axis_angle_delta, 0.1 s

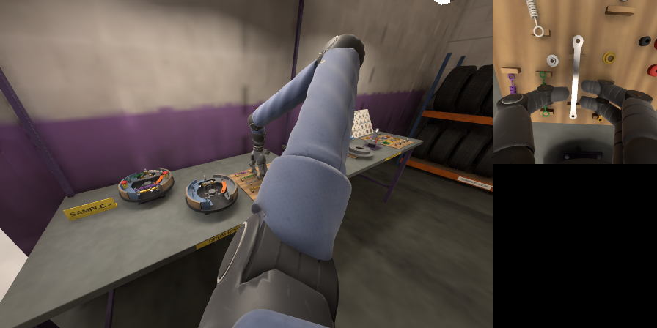R 219 -965 43, -1 0 -100, -70 72 0, 17, tips 0 -20 158, 15 19 160, -15 19 160. Base. Head -76 27. Camera 73 -98 577, 22 -86 -46, -97 -24 0

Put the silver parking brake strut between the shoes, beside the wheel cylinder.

position: -0.1 0.0 -1.6; gripper: 2.0; thumb: 0.0 -0.2 0.0; index: 0.0 0.2 0.0; middle: 0.0 0.2 0.0
base: 0.0 0.0 0.0
